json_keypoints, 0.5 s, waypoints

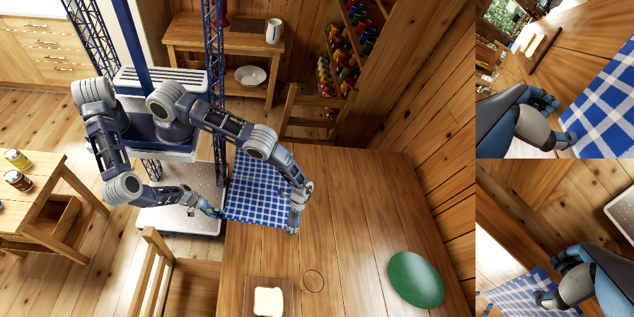R 390 344 -1, 10 99 0, 0 0 -100, 46, tips 13 10 104, 18 69 105, 3 68 105, -11 69 102. L 424 656 21, 0 0 -100, -99 11 0, 44, tips 13 -11 104, 18 -68 106, 3 -68 105, -10 -68 102. Camera 866 434 1116, -59 -3 -81, -9 100 2
{"right": {"points": [377.3, 224.6, -1.1, 389.8, 344.0, 31.9, 389.6, 344.0, -34.3], "thumb": [12.7, 10.0, 104.3], "index": [17.9, 69.1, 105.4], "middle": [3.2, 68.4, 105.2], "ring": [-10.7, 69.2, 102.3]}, "left": {"points": [424.2, 656.3, 141.0, 392.0, 659.5, 21.1, 455.6, 652.7, 20.9], "thumb": [12.6, -11.1, 104.2], "index": [17.5, -67.6, 105.6], "middle": [2.8, -67.8, 104.9], "ring": [-10.4, -67.9, 102.4]}}

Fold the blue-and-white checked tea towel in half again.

{"right": {"points": [378.6, 238.3, 1.4, 391.0, 357.7, 34.4, 390.9, 357.7, -31.7], "thumb": [12.6, 10.2, 104.3], "index": [18.0, 69.1, 105.4], "middle": [3.2, 68.2, 105.1], "ring": [-10.4, 69.5, 102.6]}, "left": {"points": [424.3, 655.6, 129.2, 392.1, 658.8, 9.3, 455.9, 652.0, 9.1], "thumb": [12.8, -11.0, 104.2], "index": [17.5, -68.1, 105.7], "middle": [3.5, -67.7, 105.2], "ring": [-10.4, -67.7, 102.4]}}
